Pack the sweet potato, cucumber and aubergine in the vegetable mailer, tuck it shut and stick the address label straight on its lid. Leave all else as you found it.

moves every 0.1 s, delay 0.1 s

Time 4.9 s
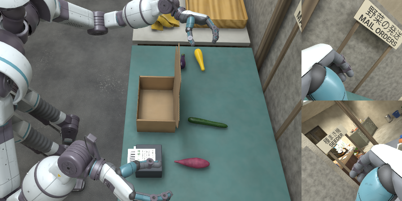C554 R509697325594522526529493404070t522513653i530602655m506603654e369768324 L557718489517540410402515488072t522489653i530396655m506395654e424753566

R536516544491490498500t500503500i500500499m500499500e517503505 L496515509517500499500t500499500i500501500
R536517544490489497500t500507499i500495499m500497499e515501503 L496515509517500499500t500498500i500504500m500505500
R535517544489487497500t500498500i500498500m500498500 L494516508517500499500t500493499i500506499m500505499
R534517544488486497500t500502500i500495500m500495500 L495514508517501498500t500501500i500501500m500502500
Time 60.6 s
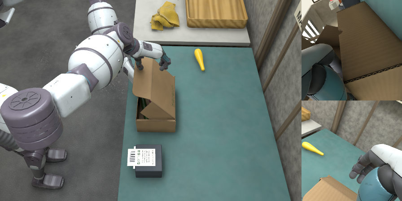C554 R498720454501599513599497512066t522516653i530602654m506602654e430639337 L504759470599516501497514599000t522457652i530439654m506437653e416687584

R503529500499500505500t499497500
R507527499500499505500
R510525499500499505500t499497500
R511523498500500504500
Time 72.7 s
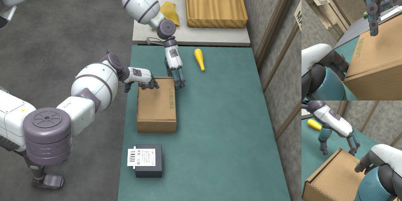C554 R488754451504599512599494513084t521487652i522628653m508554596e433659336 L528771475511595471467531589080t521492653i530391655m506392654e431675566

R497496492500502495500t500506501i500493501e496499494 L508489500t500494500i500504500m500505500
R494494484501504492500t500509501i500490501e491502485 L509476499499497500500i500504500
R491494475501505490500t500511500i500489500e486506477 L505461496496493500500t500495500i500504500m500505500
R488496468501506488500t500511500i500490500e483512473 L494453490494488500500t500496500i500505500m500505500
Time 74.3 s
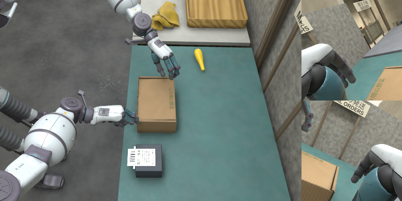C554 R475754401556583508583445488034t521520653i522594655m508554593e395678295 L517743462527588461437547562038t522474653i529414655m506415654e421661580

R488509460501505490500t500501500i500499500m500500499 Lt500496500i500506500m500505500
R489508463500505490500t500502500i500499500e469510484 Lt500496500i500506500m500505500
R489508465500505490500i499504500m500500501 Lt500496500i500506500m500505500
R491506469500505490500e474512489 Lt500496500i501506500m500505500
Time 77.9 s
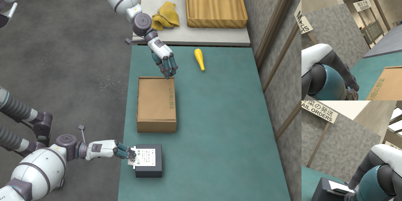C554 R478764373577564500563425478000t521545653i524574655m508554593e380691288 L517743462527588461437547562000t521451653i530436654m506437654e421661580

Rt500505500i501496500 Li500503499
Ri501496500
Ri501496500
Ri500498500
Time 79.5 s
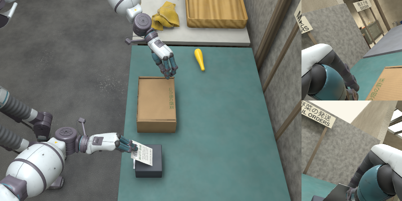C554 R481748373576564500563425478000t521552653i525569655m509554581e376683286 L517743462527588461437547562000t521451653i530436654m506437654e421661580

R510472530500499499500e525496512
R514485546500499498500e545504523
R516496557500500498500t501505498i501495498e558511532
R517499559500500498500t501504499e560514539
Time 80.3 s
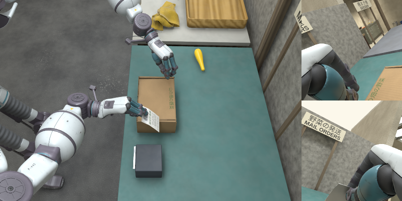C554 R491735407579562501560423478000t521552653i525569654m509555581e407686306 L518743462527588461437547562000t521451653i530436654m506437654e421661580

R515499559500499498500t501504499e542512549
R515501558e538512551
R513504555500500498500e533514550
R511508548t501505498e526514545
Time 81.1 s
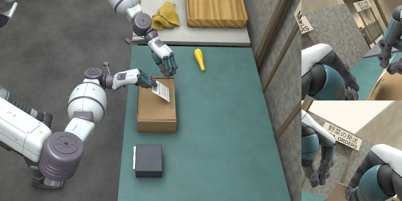C554 R500742445581558502557421479000t522552653i525569654m509555581e431697339 L517743462527588461437547562000t521451653i530436654m506437654e421661580

R491518499500500505500e498506499
R492512500500499506500
R495507501500500506500
R498504500500500506500
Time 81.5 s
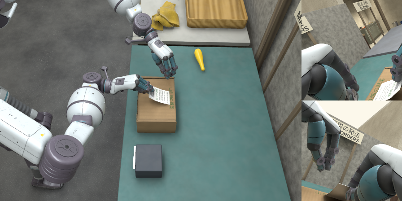C554 R496749444578562502561424479000t522552653i525569654m509555581e430701339 L517743462527588461437547562000t521451653i530436654m506437654e421661580

R500502500500500506500
R501501499500500506500
R501501499500500506500
R500502500500500506500
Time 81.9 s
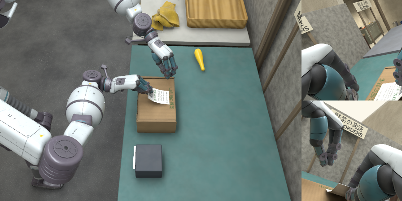C554 R495751445573568502567429479000t522552653i525569654m509555581e430701338 L517743462527588461437547562000t521451653i530436654m506437654e421661580

R500502500500500506500e501494499
R500502500500500506500
R501501500500500506500
R500502500500500506500
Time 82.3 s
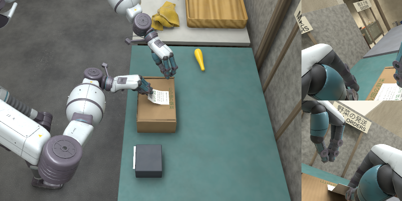C554 R495752444567574502573435479000t522552653i525569654m509555581e430699338 L517743462527588461437547562000t521451653i530436654m506437654e421661580

R500501500500500506500
R500501500500500506500
R500501500500500506500
R500502500500500506500
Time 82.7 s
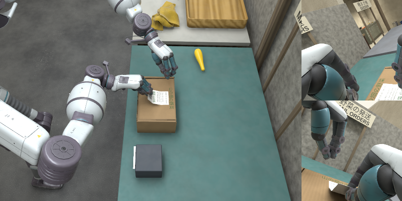C554 R495753444561579502578441479000t522552653i525569654m509555581e430698337 L517743462527588461437547562000t521451653i530436654m506437654e421661580

R500503500500500506500
R501502500500500506500e502494500
R501502500500500505500
R500501500500500505500
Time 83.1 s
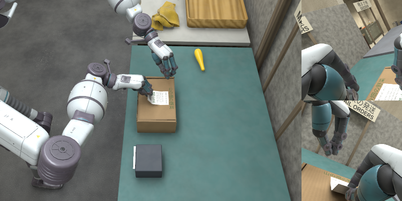C554 R495754444554584502582448479000t522552653i525569654m509555581e430697337 L517743462527588461437547562000t521451653i530436654m506437654e421661580

hold
hold
hold
hold
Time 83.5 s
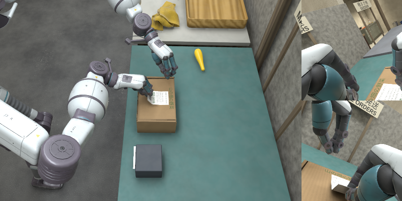C554 R495755444550586502585451479000t522552653i525569654m509555581e430696336 L517743462527588461437547562000t521451653i530436654m506437654e421661580

L499504491
L497509482
L495514471
L496516466
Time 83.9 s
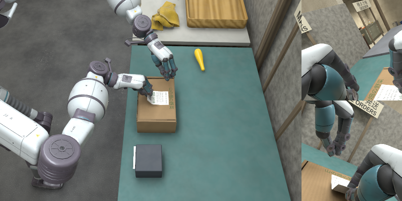C554 R495755444550586501585451479000t522552653i525569654m509555581e430696336 L517744459527588461437547562000t521451653i530436654m506437654e423662578

L496517467
L496518474
L497516485
L499514494
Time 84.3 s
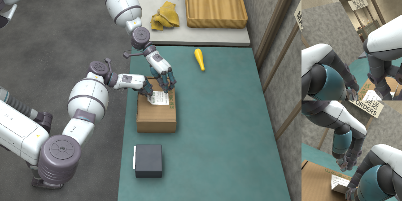C554 R495755444550586502585451479000t522552653i525569654m509555581e430696336 L515752445527588461437547562000t521451653i530436654m506437654e429669570

L500513500
L500512500
L500511500
L500510500
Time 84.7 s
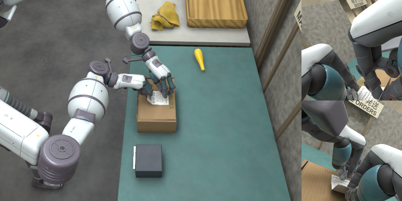C554 R495755444550586502585451479000t522552653i525569654m509555581e430696336 L515757445527588461437547562000t521451653i530436654m506437654e429674570

hold
Lt501495498i499506498m500502500
Lt501490497i499510497m500503499
Lt501490496i499510496m500504498
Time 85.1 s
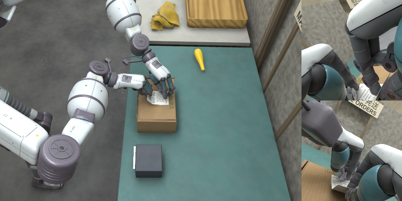C554 R495755444550586502585451479000t522552653i525569654m509555581e430696336 L515758445527588461438547562000t521448652i530435655m506437654e429675570

R501500500
L501505499t501491496i500509496
Lt501498498i500504498m500501500
L501505500t500503500i500501500m500499501
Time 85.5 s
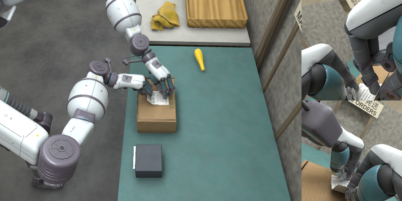C554 R495754444550586502585451479000t522552653i525569654m509555581e430696336 L515758445527588461437547562000t521447651i530435655m506438653e429676570

Lt500498499i500504499m500501500
Lt501493497i500507497m500502499
Lt500492497i500508496m500503498
Lt500493497i499507497
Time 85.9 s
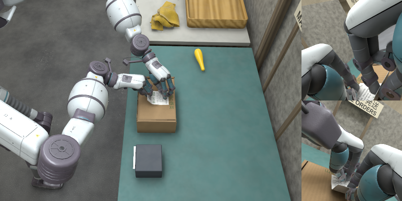C554 R495755444550586502585451479000t522552653i525569654m509555581e430696336 L515759445527588461437547562000t521447650i531435654m506438653e429676570

Rt501504499i500497499
Rt500501500i500499500
Rt500499500i500501500 Lt500495497
Lt500497499i500505499m500501500
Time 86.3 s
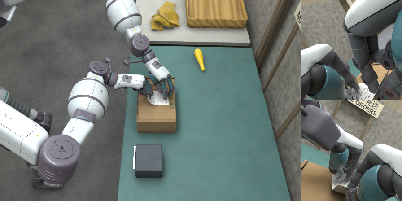C554 R495755444550586502585451479000t521552653i524569655m509555581e430696336 L515759445527588461437547562000t521447650i531435654m506439653e429676570

Rt500499500i500501500 Lt500499499i500504499
Rt500498500i500501500 Lt499501500i500502499m501500500
Rt500496500i499503500 Lt500496498i500505498m501502499
Rt500490500i499507500m500500503 Lt500495498i500505498
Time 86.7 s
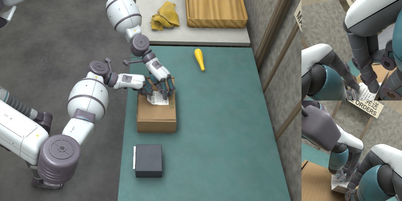C554 R495754444550586502585451479000t521550653i525570655m509555581e430696336 L515759445527588461437547562000t521448650i532435655m506438653e429676570

Rt500486499i499508500m500498505 Lm500502499
Rt501486499m500498506 Lt500495498
Rt502489499i500502500m500499505
Rt501498500m500499504
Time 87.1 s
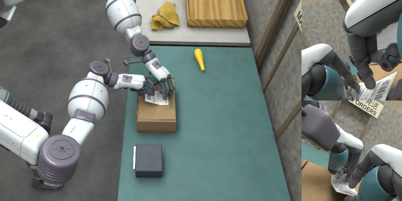C554 R495755444550586502585451479009t521536652i524578654m509553587e430696336 L515759445527588461437547562000t521447649i532436654m506439653e429676570

Rt500503501m500500503
Rt500505501m500500503 Lt499496498
Li499504498
Rm500501502
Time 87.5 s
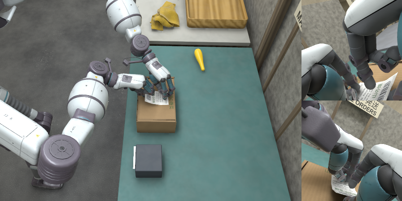C554 R495754444550586502585451479007t522538653i524578654m509553591e430696336 L515759445527588461437547562000t521447649i532436654m506439653e429676570

Rt499501500m500501502
Lt499496498
hold
R496500500 Lt498503500i500499500m500499500
R492500500 Lt498516503i500493503m500497502
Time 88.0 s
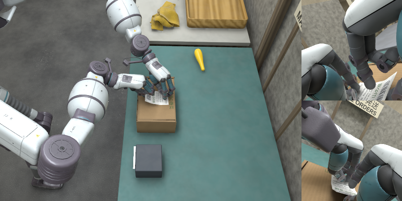C554 R495754444550586502585451479007t521539653i524578654m509554593e430696336 L515759445527588461437547562000t521447649i532436654m506439653e429676570

R490500500 L500502500t498512503i500494503
R489500500 Lt498513503i500498501
R486498498e499498497 Li499502499
R482495495e497495493 Lt499510503i499503499
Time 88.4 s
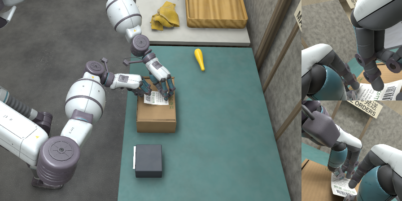C554 R490754444550586502585451479007t521539653i524578654m509554593e430697336 L515759445527588461438547562000t521451649i532431656m506436655e429676570

R479488485e492491484
R478483476 Lt499513504i499502500
R480480468 Lt500507503i499505498m500502499
R484481467e479485466 Lt500502501i499509496m500503498
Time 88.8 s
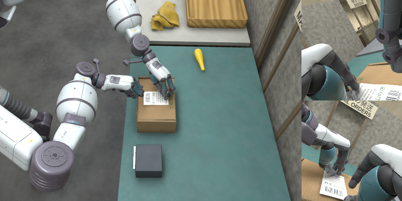C554 R482749438550586502585451479007t521539653i524578654m509554593e427694330 L515759445527588460437547562000t521452649i531433656m506436655e429676570

R489485472 Lt501497500i499510496m500504498
R492490481499500501500 Lt501498500m500503498
R496495490 Lm500502499
hold
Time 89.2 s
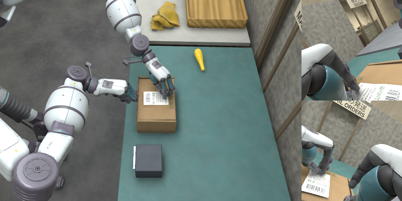C554 R477743427550587501585451479007t521539653i524578654m509554593e419689319 L515759445527588461437547562000t521450649i531438654m506439653e429676570

R501501500500500500500
Li500506498
hold
R501498495t500495500i499505500 L495503499
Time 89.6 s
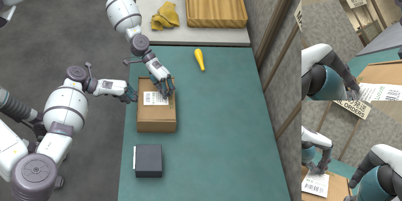C554 R477743427550587501585451479007t521539653i524578654m509554593e419689318 L515759445527588461437547562000t521450649i531438654m506439653e429676570

R501495486500500499500t500492500i498508500 L485504498t500500499i499505497
R502492477500500498500t500489500i498511500e484490481 L474504497
R501490472500500497500t500488500i498511500e479488475 L467504496500501500500e493500510
R501488469500500497500t500488500i499511500e475488473 L465503496i499505498
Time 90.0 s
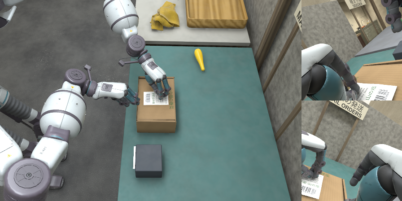C554 R478741421552586501584450480020t521530653i522587654m509554593e415687313 L509759444527588461438547562000t521450648i531438653m506439653e427676572

R501488469500500497500t500488500i499511500e472490472 L465503496t501500501
R502489469500500498500t500488500i499511500e471490473 L471503491t501498500i499506498
R502489469500500498500t501488500i500511500e471490475 L481503482t502498501
R502489468500500497500t500489500i500511500e470490477 L498503479
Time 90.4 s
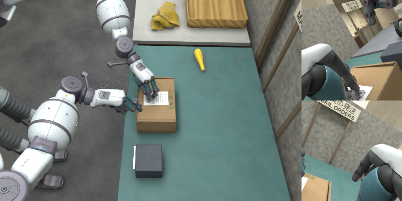C554 R479736409555584501582447480041t521516653i521600655m509554593e405683303 L496760442527588460438548562000t520450649i530438654m506439653e425676575

R502489468500500497500t500489500i500511500 L517502485
R502491472500500497500t500489500i500511500 L530501494t501498500
R502493478t500488500i500511500 L535502498t501500500i499505498m500500499
R502496486500500499500t500488500i500508501 L536502501t500503501i499503499m500499500
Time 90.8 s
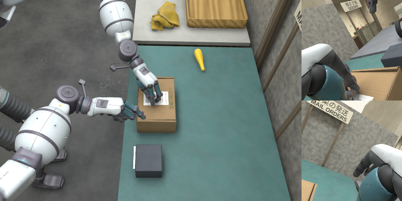C554 R479732397558581501580443480062t521502653i521615655m509554593e393679294 L503759436527588460438547563000t521450649i530438654m506439653e429676570

Rt500489499i500510499 L536502501t500509502i500499500m500498501
R501500499t501491498i501509498 L530502508t500507502i500501500
Ri501507498 L519503519t500502500i500504498m500501500
Rt500496499 L508504529t499497499i500507497m500503499
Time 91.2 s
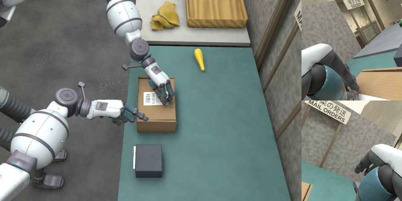C554 R479731394558581501580443480081t522489652i521627654m509554593e389679291 L515759438526588460438547563000t523452650i530436654m506438653e432676565

L498504532
R500500501 L487503525t499502501i500505499m500501500
L476503514t499500500i499506498m500501499
L468504504t499504502i499504499m500501500e489497515
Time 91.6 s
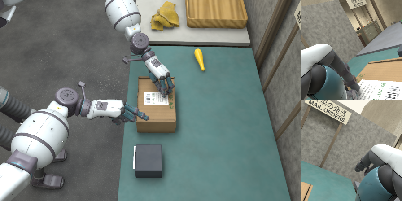C554 R480731395558581501580443480086t521486652i522629653m509554593e389679291 L513759448527588460438547562000t522450649i531437654m506439653e427677573

L465504500m500499500e490496513
L465502499t500502501i499504498e490497512
L466501501t501501501i499505498
L474496502t501499501i499506498m500501500
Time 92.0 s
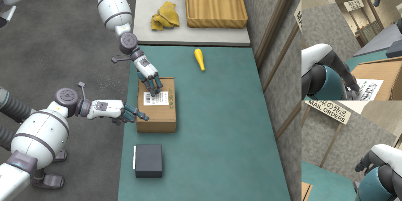C554 R480731394558581501580443480086t521486652i522629653m509554593e388679291 L500759448527588461438547562000t521451650i530438654m506439653e422676578

L486489503t501497500i499506498
L496486503t501495499i499507497m500501499
L499492501t500506503i500498501m500496502
L500498500t500503503
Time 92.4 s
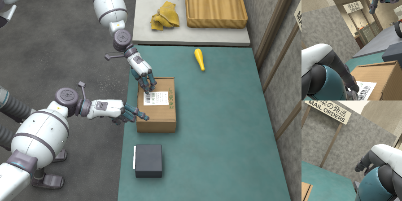C554 R480731394558581501580443480086t521486652i522629653m509554593e389679291 L494755450527588460438547563000t521452651i529438654m506440653e420673582

Lt500501502
Lt501496501i500499500m500499500
Lt500494500
Lt500495500
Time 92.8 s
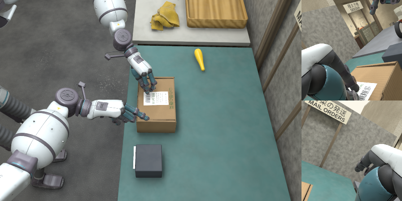C554 R480731394558581501580443480086t521486652i522629653m509554593e389679291 L494755450527588460438547563000t521453653i530436655m506436655e420672582

Lt501496498i500503498m500501499
Lt501493497i500506497m500502499
Lt501491497i500508497m500503499
Lt500498499i500502499m500501500
hold
Lm500499500
hold
Lt501498500
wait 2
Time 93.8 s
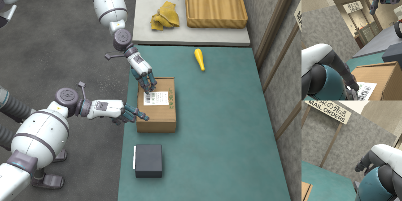C554 R480731394558581501580443480086t521486652i522629653m509554593e389679291 L494755450527588460438547563000t521450653i530436654m506437654e420672582

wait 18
L500493505t500501500i500499500m500497501
L500487510t500522504i500478505m499476505
L500480515t500545503i501459504m499449504
L499478517t501555499i499444499m500446501
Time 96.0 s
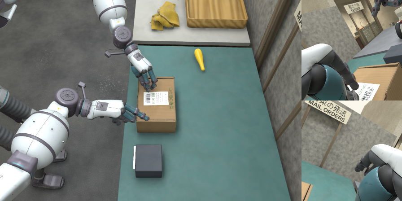C554 R480731394558581501580443480086t521486652i522629653m509554593e389679291 L494752452527588460438547563016t521461655i530424657m505424657e418670583

L500474520t501544496m501456496
L500474523t500525495i499473495m501479496
L501475525m500490497
L500478527
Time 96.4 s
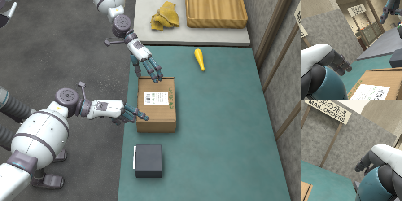C554 R480731394558581501580443480086t521486652i522629653m509554593e389679291 L494742460527588460438547563119t522511652i530373654m506372655e413662588

L500481529
L500484530t500501500
L500486529
L501487529
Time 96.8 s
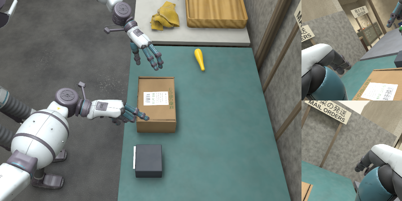C554 R480731394558581501580443480086t521486652i522629653m509554593e389679291 L494734472527588460438547562119t521514652i530370653m505370654e405655595

L501489528
L500490527
L500492524
L500493521
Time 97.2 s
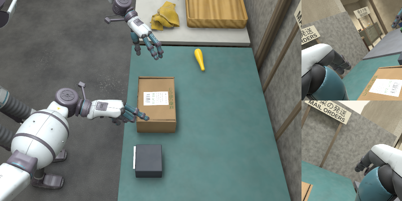C554 R480731394558581501580443480086t521486652i522629653m509554593e389679291 L494730483527588460438547563119t521514652i530370653m505370654e397650600

L501494517
L500495513
L500498507
L500499502
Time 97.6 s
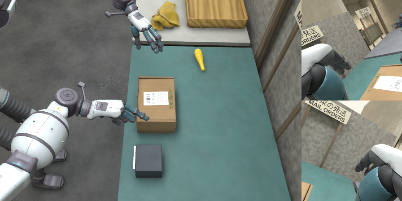C554 R480731394558581501580443480086t521486652i522629653m509554593e389679291 L494728489527588460438547563119t521514652i530370653m505370654e392648602

hold
hold
hold
hold
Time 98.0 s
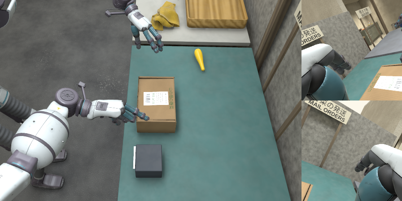C554 R480731394558581501580443480086t521486652i522629653m509554593e389679291 L494728490527588460438547563119t521514652i530370653m505370654e392647602

hold
hold
hold
hold
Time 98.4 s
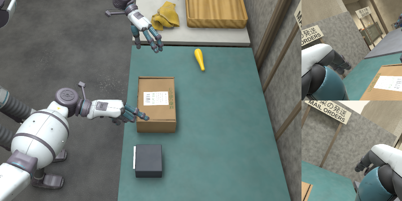C554 R480731394558581501580443480086t521486652i522629653m509554593e389679291 L494728490527588460438547563119t521514652i530370653m505370654e392647602

hold
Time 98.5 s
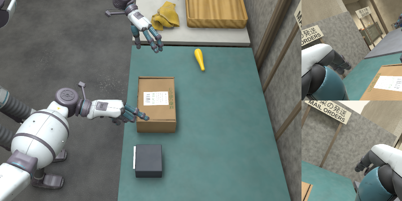C554 R480731394558581501580443480086t521486652i522629653m509554593e389679291 L494728490527588460438547563119t521514652i530370653m505370654e392647602

hold
hold
hold
hold
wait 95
done
